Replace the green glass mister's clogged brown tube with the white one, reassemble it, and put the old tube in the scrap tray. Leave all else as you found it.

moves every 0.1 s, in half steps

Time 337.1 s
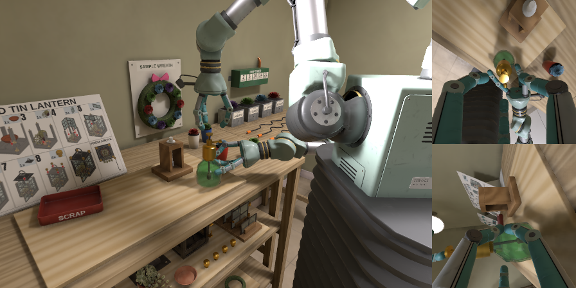C521 R500593448402521497519585451060t500492647i508504647m417549639e629581452 L496558438500600500464500593059t500538647i533481647m468481647e550455423

R468502492 L503504497502594501500e492502504
L503504497502594501500e490502502
Ri498500499 L501506498502594501500e487500500
R498496496i497501498 L501506498500594500500e489502504
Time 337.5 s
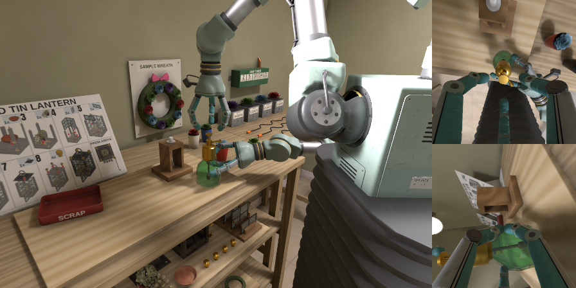C521 R497594448402521498519585450060t500492647i508504647m417549639e625580450 L496559438500600500514500599059t500538647i533481647m468481647e549454422

Ri496501498 L501506498500596500500e487502503
Ri495501498 L500506497500596500500e489504504
Ri494501498 L501506496500596500500e491504505
Ri494500498 L501508496500590500500
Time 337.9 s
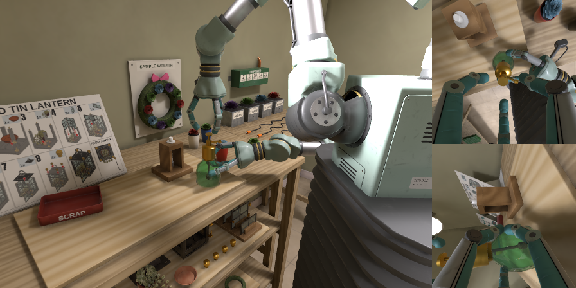C521 R497594448402521498519585451059t500492647i507505646m417549639e625580450 L496560438500600500561500579059t500538647i533481647m468481647e547455422

L503528497500572500500
Ri495499499 L503552497500552500500
Ri497498499 L503570497
Ri498497499 L501580498502514501500
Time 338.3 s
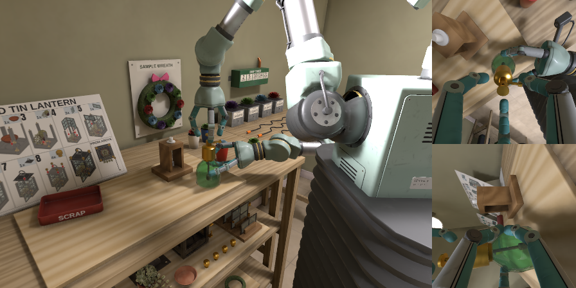C521 R496594448402521498519585451059t500492647i506505647m417549639e624580450 L496568438500600500581500559059t500538647i533481647m468481647e541455422

Ri500498500 L501580498
Ri501499500 L503576497
Ri501500500 L504552495
L504528495
